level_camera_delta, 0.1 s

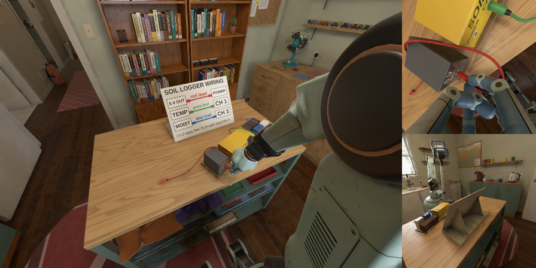R 136 533 388, -26 92 30, 58 40 -71, 13, tips 0 29 102, 6 2 144, -7 4 144. Base. Camera 1413, 0 66 75, 100 0 0

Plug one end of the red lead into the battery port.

R498505498500500500487i489499494m510498495 B500500500
